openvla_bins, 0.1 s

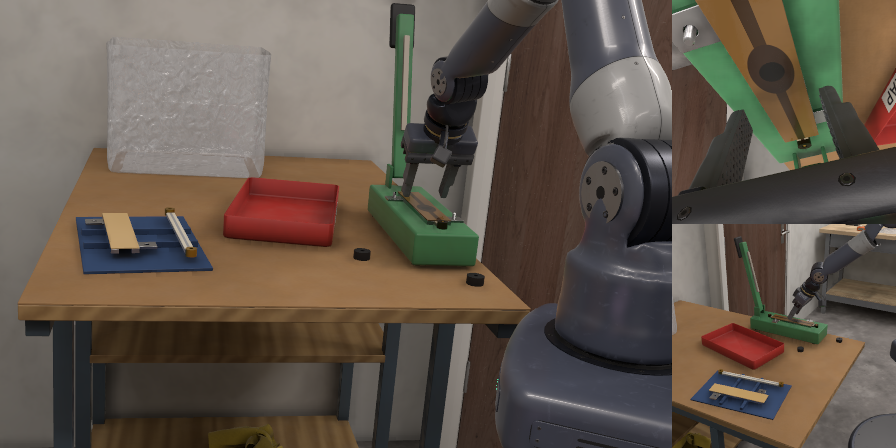R 151 -60 1425, -15 71 68, -98 -2 -20, 54. Base. Camera 402, 8 -96 -26

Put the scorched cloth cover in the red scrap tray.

128 134 131 128 128 128 125 128 128 128
